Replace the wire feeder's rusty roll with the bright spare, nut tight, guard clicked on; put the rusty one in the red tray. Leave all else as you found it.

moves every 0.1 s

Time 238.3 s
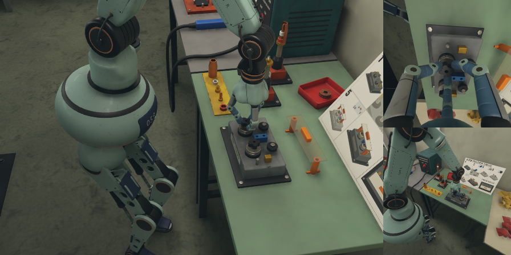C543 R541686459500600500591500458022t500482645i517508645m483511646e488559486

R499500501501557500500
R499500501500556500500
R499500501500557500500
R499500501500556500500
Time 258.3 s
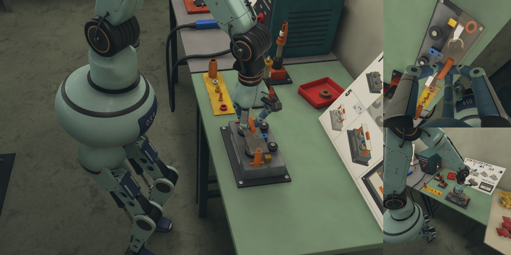C543 R541680449509600501401509486009t500483645i506508642m493508642e483557484

R500508500i492490494
R500500500
hold
hold
hold
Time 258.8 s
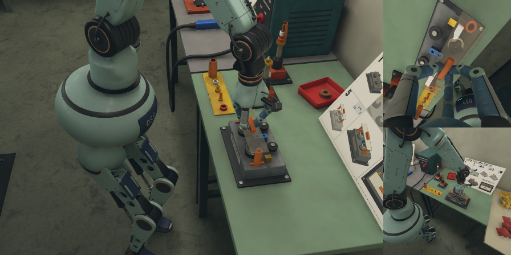C543 R541679449508600501401508486009t500483645i506508642m494508642e483557484

hold
hold
R500500500
Ri491491494m509491494
R500499500
hold
R500499500
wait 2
Rt500507497i495495497m504495497
R500500500t500499500i499500500m501500500
Rt500498500i502501500m498501500
R500500500501499500500t500496500i504502500m497502500
Rt500489500i513506501m487506501
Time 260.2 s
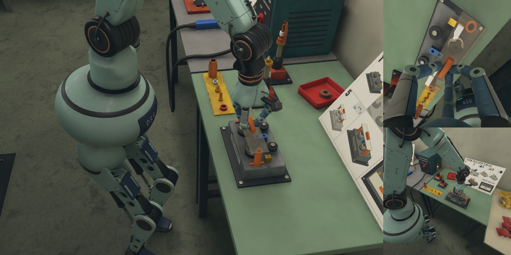C543 R541679449508600501401508486013t500480646i508509643m492509643e483557484

R500499500t500478501i528512503m472513503
R500491500499500502500t500483501i524510503m476510503
R499482500499500504500i516507502
R495475503498501503500t500497500
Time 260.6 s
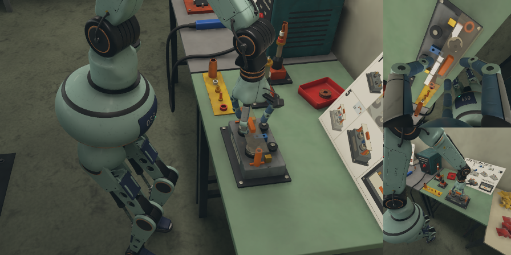C543 R541675449505600501401505485060t500461646i532519646m468520646e482556485

R489472507496501499500
R480470513494500493500i501500501m499500501
R473471517493500489500
R473475516493500488500
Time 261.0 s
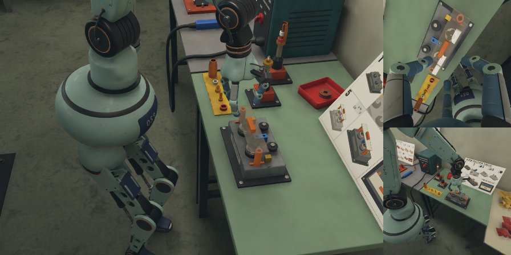C543 R535664453512599494402511485063t500460646i534520646m466520646e465549496

R477479513494500490500
R485485509496500493500
R492492505497500496500
R497497502
